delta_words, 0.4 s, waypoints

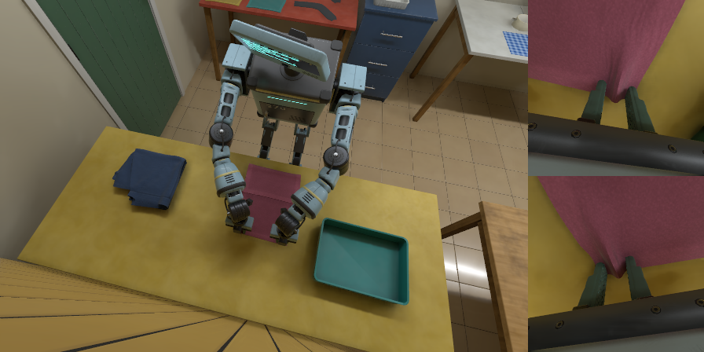R -77 1110 316, -3 100 -9, 97 1 -23, 27. L 109 1110 268, -1 100 -8, 98 0 -22, 27. Base. Camera 1126, 2 88 47, 100 -3 0

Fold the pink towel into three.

R right 1 down 4 tipaway 0 close 4 L left 2 down 4 tipaway 0 close 4 B500500500
